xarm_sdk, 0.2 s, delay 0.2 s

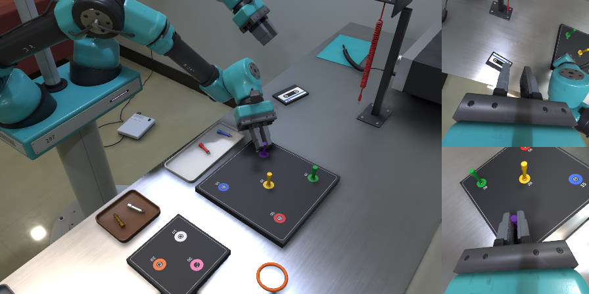R 764 78 896, 66 -50 -56, -60 -80 0, 11. L 628 317 1057, 75 5 -66, 7 -100 1, 23. Camera 1122 -577 1543, -45 60 -66, 81 59 -2
right.set_servo_cartesian([764.0, 78.3, 895.9, 179.7, -55.8, -36.5])
right.set_gripper_position(97)
left.set_servo_cartesian([628.0, 317.0, 1056.8, 179.5, -49.1, 4.5])
left.set_gripper_position(206)

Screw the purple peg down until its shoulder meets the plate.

right.set_servo_cartesian([766.6, 77.6, 895.9, 180.0, -55.7, -45.2])
right.set_gripper_position(219)
left.set_servo_cartesian([628.1, 316.6, 1056.9, 179.5, -49.1, 4.5])
